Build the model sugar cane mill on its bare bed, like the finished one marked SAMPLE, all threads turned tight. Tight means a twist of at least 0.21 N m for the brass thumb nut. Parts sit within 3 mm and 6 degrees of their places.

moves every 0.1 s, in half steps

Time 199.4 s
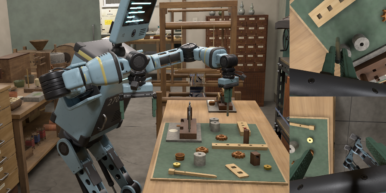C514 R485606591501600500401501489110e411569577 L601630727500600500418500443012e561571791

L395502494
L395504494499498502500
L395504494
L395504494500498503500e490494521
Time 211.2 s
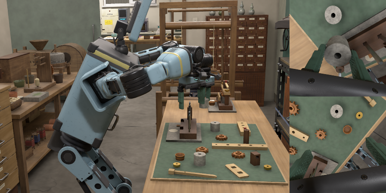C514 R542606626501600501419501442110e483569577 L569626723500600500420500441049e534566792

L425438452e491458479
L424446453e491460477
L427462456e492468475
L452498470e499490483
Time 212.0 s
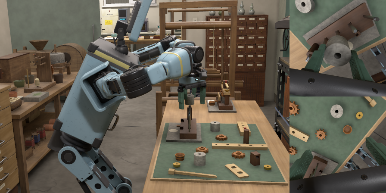C514 R542607626501600500419501442110e483569577 L550619711500600500420500441049e532559786

hold
L500504500
L503510500
L503516500
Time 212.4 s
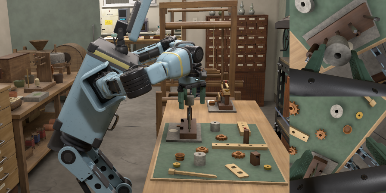C514 R542606626501600500419501442110e483569577 L550621711500600500420500441049e533560786

L500520500
L498536499
L500554500
L500566500e508528497
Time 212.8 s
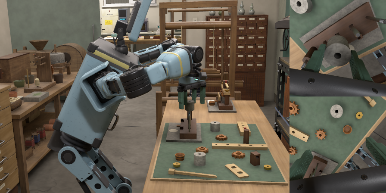C514 R542606626501600500419501442110e483569577 L550629711500600500420500441049e534564786

L500568500e508530497
L500568500e507534498
L499566502e507534498
L500550500e505528497
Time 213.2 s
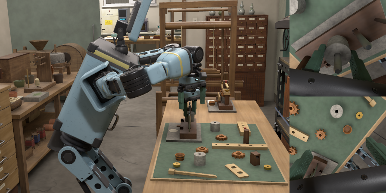C514 R542607626501600500419501442110e483569577 L550644711500600500420499440049e536571785

L500534500e503514497
L498516499e501508498
Le500502500
L500500500
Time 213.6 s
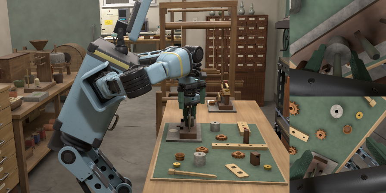C514 R542606626501600500419501442110e483569577 L550648711500600500420500441049e536574784

hold
hold
hold
R504518495500500500496 L500502500500498500513
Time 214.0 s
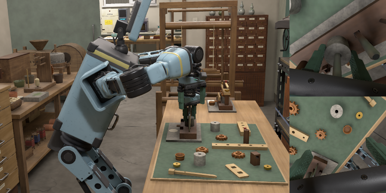C514 R542607626501600500419501442110e483569577 L550648711500600500420500440049e536574784

R506538490500500500489 L500498500
R507560482 L500478500
R511576478500502500491 L500452500
R512586476 L500438500
